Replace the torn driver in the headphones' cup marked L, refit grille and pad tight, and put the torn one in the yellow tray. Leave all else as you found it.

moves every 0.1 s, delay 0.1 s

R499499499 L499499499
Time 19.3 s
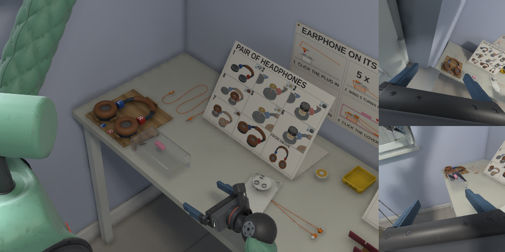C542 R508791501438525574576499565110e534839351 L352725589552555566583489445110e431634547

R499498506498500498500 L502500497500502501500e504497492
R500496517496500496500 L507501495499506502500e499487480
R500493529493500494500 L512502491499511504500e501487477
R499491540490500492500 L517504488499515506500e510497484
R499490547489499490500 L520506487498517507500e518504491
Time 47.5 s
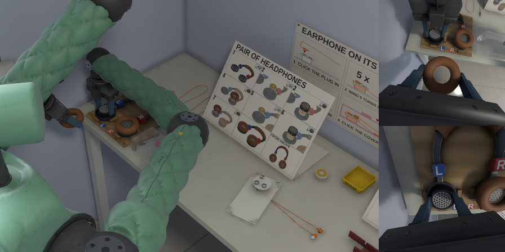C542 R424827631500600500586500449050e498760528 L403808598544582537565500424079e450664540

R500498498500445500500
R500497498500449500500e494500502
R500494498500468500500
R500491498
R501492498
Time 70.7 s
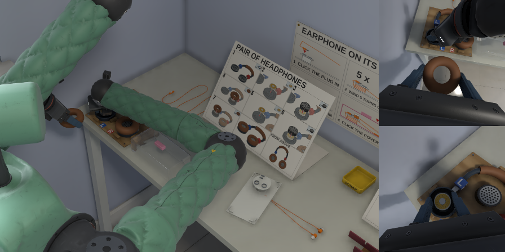C542 R424826632487581557597500523047e523767516 L403808598544582537565500424079e449664541

R515484500490500498503
R521493501485500497506
R526498502482500496500
R528499502481499495503
R529500501481500495500
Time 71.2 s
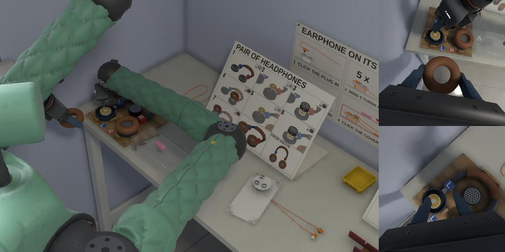C542 R433820633490591541597500523053e522759518 L403808598544582537565500424079e449664541

R528499501481500495504
R528498501482500495500
R526498501484500496500
R520498500487500497500
R514498500491500497500
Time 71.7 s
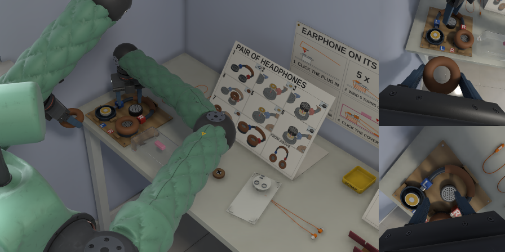C542 R446821635497599511597500523060e515754522 L403808598544582537565500424079e449664541

R506498499496500498500
hold
hold
hold
hold
hold
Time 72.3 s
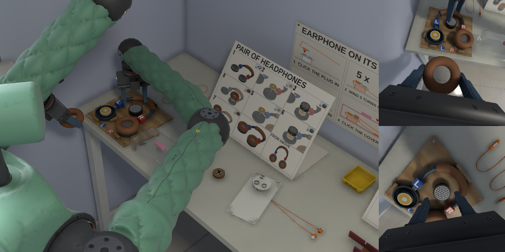C542 R451821635500600500597500523060e511753524 L403808598544582537565500424079e449664541

hold
R500509499
R500519499e490513502
R501522498e491512502
R501514499e492511501
R500506498
hold
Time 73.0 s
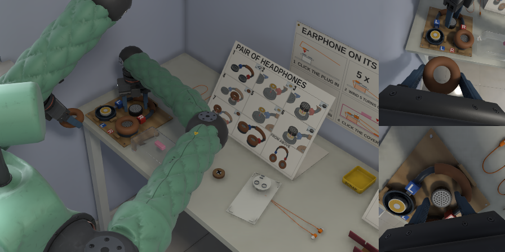C542 R451829635500600500597500523060e510757524 L403808598544582537565500424079e449664541

R500498499
R500498499500500500480
hold
hold
hold
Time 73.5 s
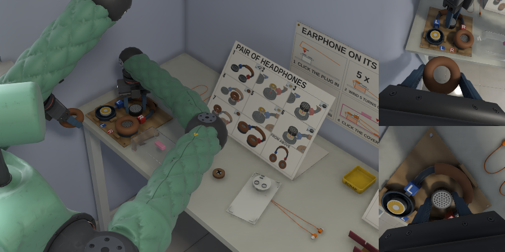C542 R451829635500600500597500523050e510757524 L403808598544582537565500424079e449664541

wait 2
R500489498500498500500
R498479498500497500500
R490476497500495500500
R479479495500493500500
R467487492500492500500
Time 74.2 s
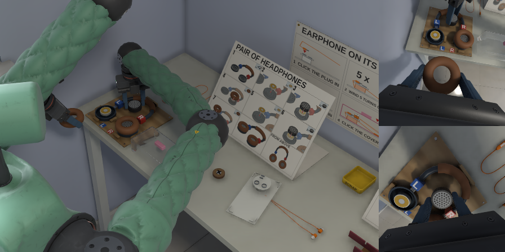C542 R449823635500600500596500528050e510754524 L403808598544582537565500424079e449664541

R459494491500493500500e476500509
R457498490500493500500
R460499491500493500500
R471502493500495501500
R482505495500497501500
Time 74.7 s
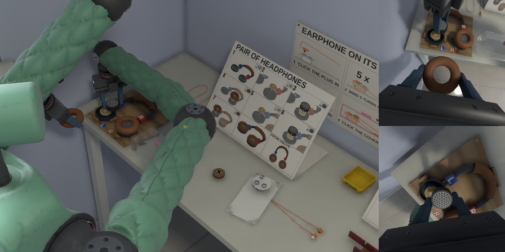C542 R429821631500600500591500540050e501753528 L403808598544582537565500424079e449664541

R493504497
hold
R500498499
hold
hold
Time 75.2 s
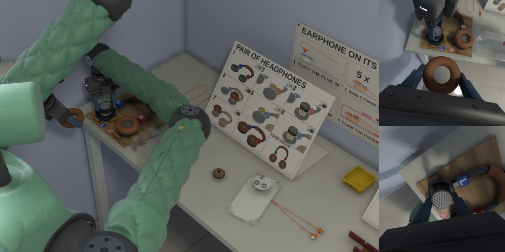C542 R425822630500600500590501543050e499755528 L404808598544582537565500424079e450664541

hold
hold
R500502498
R500506498501500499500
R500507499
R500505499
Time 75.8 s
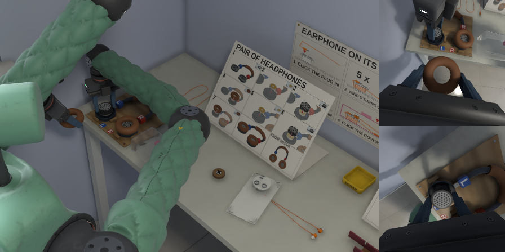C542 R424824630500600500590500543050e499755528 L403808598544582537565500424079e449664541

R500505499
R500504498
hold
R500500498
hold
hold
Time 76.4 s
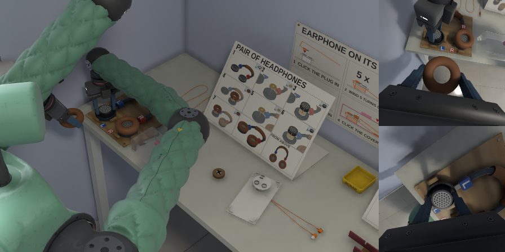C542 R424827631500600500590500543050e498757528 L403808598544582537565500424079e449664541

hold
R500501498500522500500e494504501
R500501498500545500500
R500501498500556500500
R500501498500557500500e494508500
R500501498500557500500
